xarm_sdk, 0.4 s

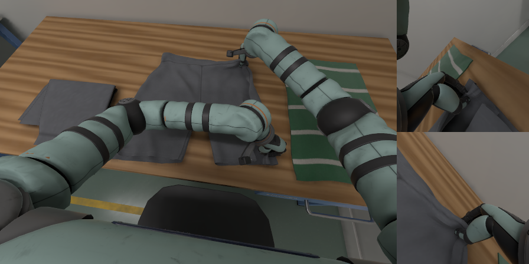R 686 -78 828, 0 0 -100, 100 5 0, 0, tips 15 36 103, 18 49 105, 4 48 105. L 327 -166 815, 0 0 -100, -6 100 0, 0, tips 14 -37 101, 17 -50 104, 4 -51 103. Base. Head 8 55. Camera 152 10 1301, 41 8 -91, 14 -99 -3
right.set_servo_cartesian([686.1, -77.8, 827.8, 179.9, 0.0, 92.8])
right.set_gripper_position(0)
right.move_thumb(14.8, 36.1, 102.6)
right.move_index(18.1, 49.1, 105.1)
right.move_middle(4.1, 47.6, 104.6)
left.set_servo_cartesian([327.4, -165.7, 815.2, -179.9, 0.1, -176.3])
left.set_gripper_position(5)
left.move_thumb(14.1, -37.0, 100.5)
left.move_index(17.5, -49.6, 104.0)
left.move_middle(3.7, -50.6, 103.1)
base.move(0.0, 0.0, 0.0)
head.move(8.0, 55.1)

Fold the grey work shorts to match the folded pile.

right.set_servo_cartesian([686.2, -77.9, 827.7, 180.0, 0.0, 92.8])
right.move_thumb(16.5, 61.4, 88.4)
right.move_index(16.9, 30.3, 95.8)
right.move_middle(4.3, 38.9, 100.4)
left.set_servo_cartesian([327.5, -167.5, 814.5, -179.8, 0.2, -176.3])
left.set_gripper_position(0)
left.move_thumb(16.3, -57.5, 90.5)
left.move_index(16.5, -29.9, 95.8)
left.move_middle(3.7, -41.7, 101.1)
base.move(0.2, 0.0, 0.0)
